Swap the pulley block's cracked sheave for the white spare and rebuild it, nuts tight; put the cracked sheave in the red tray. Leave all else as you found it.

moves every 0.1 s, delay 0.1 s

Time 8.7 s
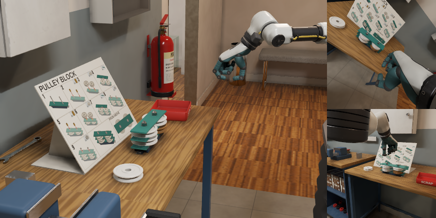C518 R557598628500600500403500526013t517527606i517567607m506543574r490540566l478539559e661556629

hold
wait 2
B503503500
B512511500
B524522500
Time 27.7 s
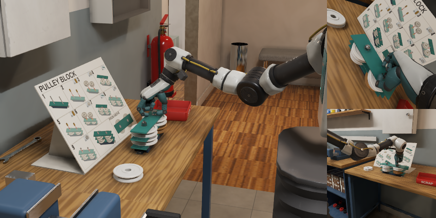C518 R491632632500600500403500478015t517526607i517568608m506543574r490540566l478539560e572590586

R492498517
R497497521
R507497519t496502499
R515498510t496503498
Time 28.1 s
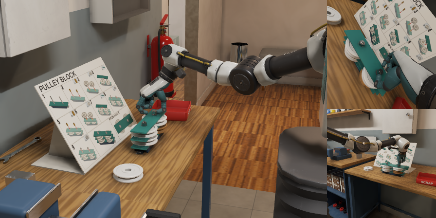C518 R490632640500600500403500478015t518526607i517568608m506543574r490540566l478539560e565580588

R521499497
R517498482t501500500
R508497473t501500500
R495498475i501495498
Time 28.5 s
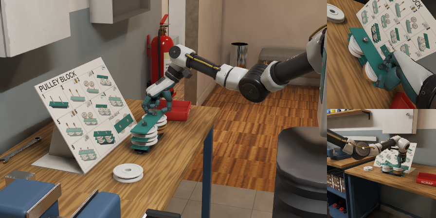C518 R495632636500600500403500478016t517527606i517571609m506543574r490540566l478539560e576591589

R485498486i501495498
R480498501i500499499
R483499515
R495498521
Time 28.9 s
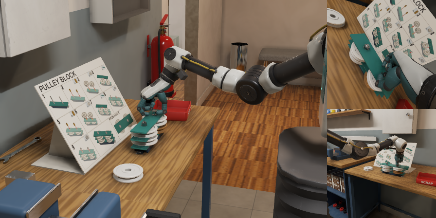C518 R490632634500600500403500477014t518526606i518567607m506543574r490540566l478539560e571589586

R506497520
R514498511t495503499
R520498499
R518498485
